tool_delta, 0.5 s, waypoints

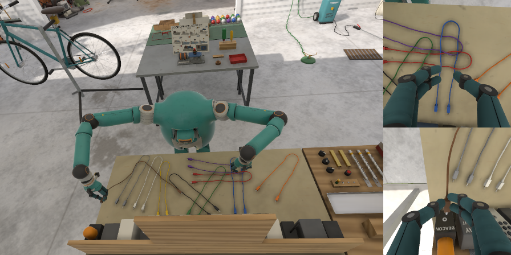R -609 1064 478, 7 99 -14, 100 -6 5, 5, tips 0 -12 145, 12 9 146, -12 11 147. L 172 1043 605, -5 97 22, 100 5 0, 22, tips 0 20 145, 12 -19 146, -12 -19 146. Base. Camera 2038, -7 74 67, 100 10 0

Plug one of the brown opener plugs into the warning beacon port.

R446496565500507500495t500519490i500485493m500483492 L500500500500500500501t500500500i500500500m500500500 B500500500
